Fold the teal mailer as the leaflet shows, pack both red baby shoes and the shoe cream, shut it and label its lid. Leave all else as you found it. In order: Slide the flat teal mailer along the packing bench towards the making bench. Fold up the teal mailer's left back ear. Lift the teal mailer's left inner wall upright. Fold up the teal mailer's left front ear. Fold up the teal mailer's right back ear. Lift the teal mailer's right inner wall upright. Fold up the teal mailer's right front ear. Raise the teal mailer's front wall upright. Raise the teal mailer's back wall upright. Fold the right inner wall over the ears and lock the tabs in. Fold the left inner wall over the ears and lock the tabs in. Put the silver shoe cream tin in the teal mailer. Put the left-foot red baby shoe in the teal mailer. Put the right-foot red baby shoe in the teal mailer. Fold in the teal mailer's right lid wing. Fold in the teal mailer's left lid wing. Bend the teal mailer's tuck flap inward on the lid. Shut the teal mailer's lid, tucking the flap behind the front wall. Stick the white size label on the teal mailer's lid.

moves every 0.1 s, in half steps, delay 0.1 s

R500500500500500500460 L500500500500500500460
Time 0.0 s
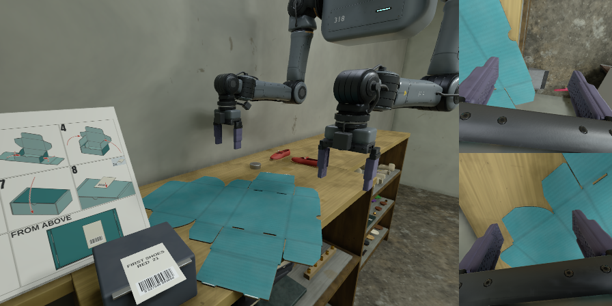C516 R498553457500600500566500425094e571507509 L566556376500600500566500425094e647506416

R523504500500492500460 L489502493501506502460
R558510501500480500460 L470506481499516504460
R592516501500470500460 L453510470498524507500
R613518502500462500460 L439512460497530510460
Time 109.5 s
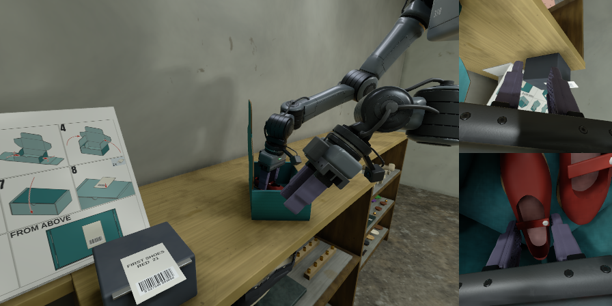C516 R531584433487598514430500428042e615501461 L525553346436577505493500400034e647511319

hold
R500494500
R500464498
R500430498
R500400500
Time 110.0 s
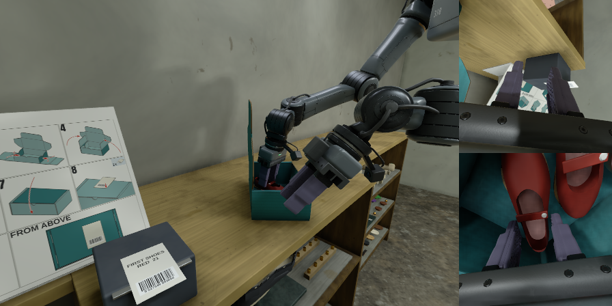C516 R531578433486598513430500428042e616502461 L525553346436577505493500400034e647511319

R500388502500496500495 L500500502
R502426509498478500500 L503502515
R504474513496456499500e507504503 L507504528498500498500
R504494519494438499500 L510506543499500496500
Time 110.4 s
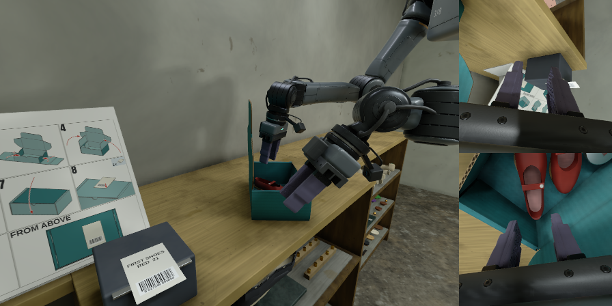C516 R531560434485598510440499420042e621505460 L525553348436577505493500400034e647511319

R504494521494424501500 L509504551499500496500
R506494522493420505495 L513504551499500494500
R506494522494420509500 L515506552
R504492521496420511495e498494544 L512506553501500496500
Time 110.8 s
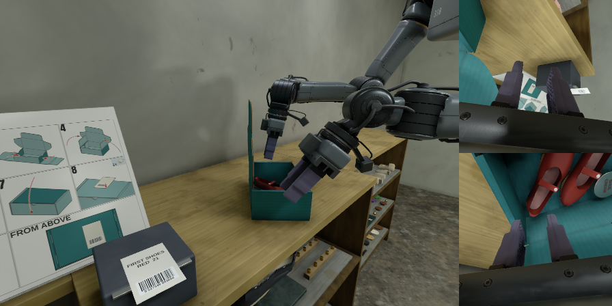C516 R533559439480598495493494400032e622505463 L528554359439579504493500400034e643512318

R504492521497422514500e495490556 L513506551499498494500e459504492
R504492521497422518495 L510506553499498494500e452504493
R502490523496428522500 L511506551499500494500e455504500
R498488530495450528495 L513506551e454506505
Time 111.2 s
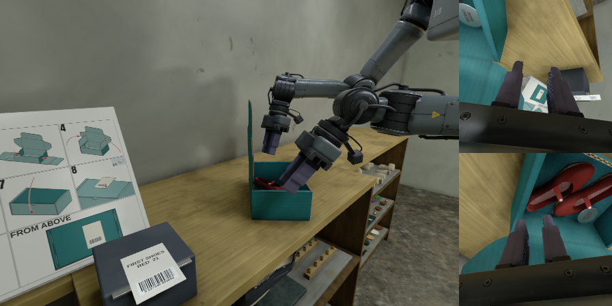C516 R534556444474594478558496418022e623503478 L531555372443582504493500400034e632513317

R492486539489476535500 L513506551499500496500e453506509
R487484548482502539495 L515510550499500494500e455504514
R479478557476520542500 L511516549499500494500e463504521
R478474561469526543497 L509530536e487508526
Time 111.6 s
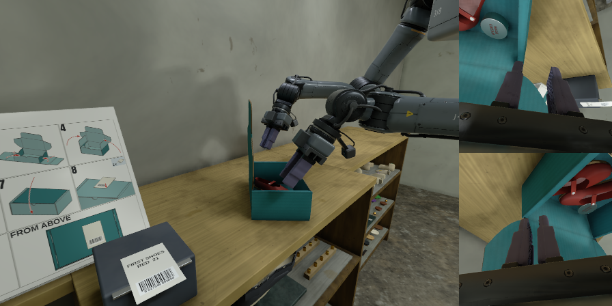C516 R531553453454582467563504422012e635506486 L533557382445584503493499400034e625514319

R476474563467526543500 L505542525500500498500e511508527
R466476559470524539497 L504550511
R454478550474520532500 L500550502
R441488531484512519500 L498542500
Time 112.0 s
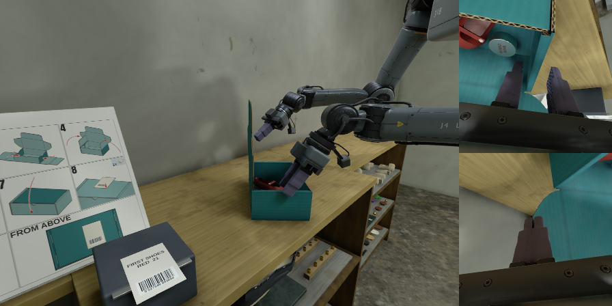C516 R525547466426556462547502412001e651510488 L534567386447585503493499400034e625515324

R440496515 L498530500
R461498503 L500514498
L502506498
hold
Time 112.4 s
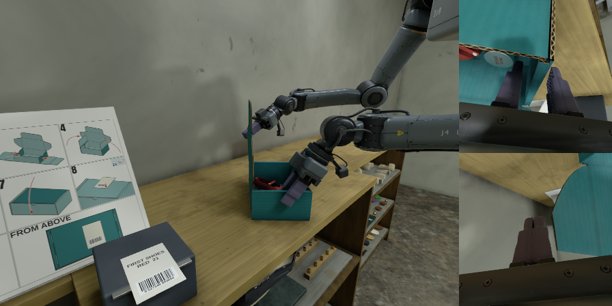C516 R514546469422550462544500410001e644509487 L534572386447585503493499400034e628516326

hold
L498498502
hold
L500500500500500500475
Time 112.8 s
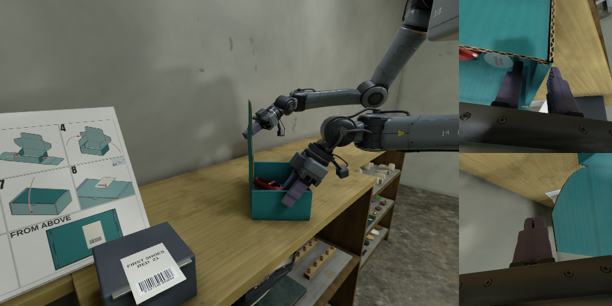C516 R515546469422550462544500410001e644509487 L534573386447585503493499400034e628516327

hold
hold
hold
hold
hold
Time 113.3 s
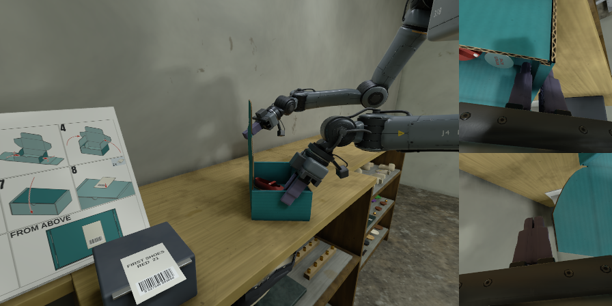C516 R515547469422550462544500410001e644509487 L534573386447585503493500400015e628516327

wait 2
R498500491
R496500477
R499500471
R504500478
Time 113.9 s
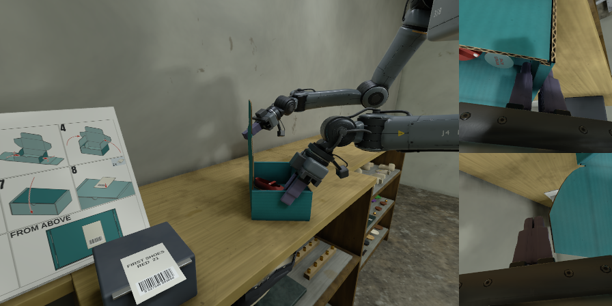C516 R514547467422550462544500410001e643510486 L534573386447585503493500400015e628516327

R513500486 L502502500
R525502488 L506510501
R536502482 L508512500
R546502474
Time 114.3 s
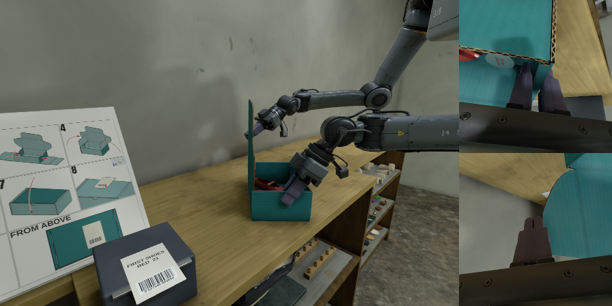C516 R517546464422550463543500410000e647511484 L534573386447584503494499400015e628516326

R548502460e545514480
R544502449e540514473 L506514501
R535502444e536512472
R531502443e530510471
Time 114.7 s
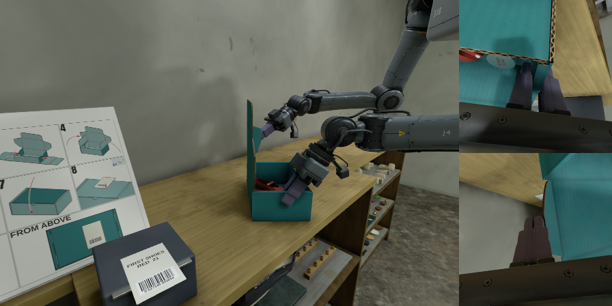C516 R527546455422550462543500410000e658514479 L534573386446584503494499400015e628516326

R518502438
R499500433
R476500432
R460500441
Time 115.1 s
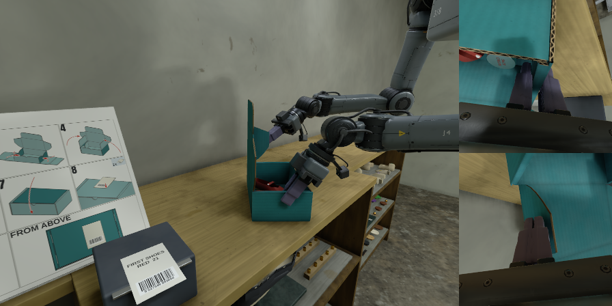C516 R529546443422550462543500410000e660515474 L534573386446584503494500400015e629516326

R448500453
R438500464
R441500477
R459500490
